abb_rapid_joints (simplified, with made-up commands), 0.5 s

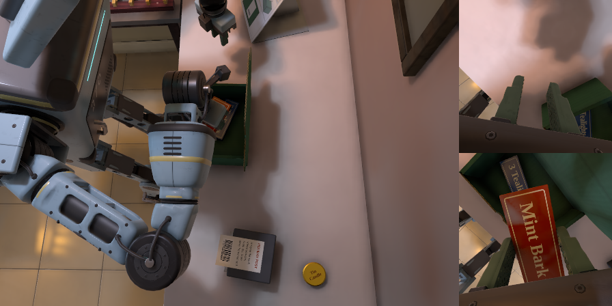R joints 104 32 -79 126 86 -92 27, 371 -72 212, 7 13 -99, 91 -42 1, 52. L joints 107 54 -94 133 83 -87 125, 355 213 142, 0 1 -100, 73 -68 0, 30. Torso joints 455. Base. Camera 524 -400 1005, -11 29 -95, 99 10 -9
T_ROB_R: MoveAbsJ [104.4,32.2,-78.6,125.8,86.1,-92.2,27.4], v10, fine, tool0;
T_ROB_R: g_MoveTo 51.7;
T_ROB_L: MoveAbsJ [106.7,54.4,-94.2,132.6,83.0,-86.5,125.4], v10, fine, tool0;
T_ROB_L: g_MoveTo 29.8;
Set_torso [455.0];
Set_base [0.0,0.0,0.0];

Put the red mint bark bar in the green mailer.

T_ROB_R: MoveAbsJ [97.0,19.4,-87.7,114.6,73.8,-85.2,23.0], v300, fine, tool0;
T_ROB_R: g_MoveTo 50.5;
T_ROB_L: MoveAbsJ [106.5,54.4,-94.3,132.6,82.9,-86.4,125.4], v10, fine, tool0;
Set_base [-0.1,0.0,0.0];
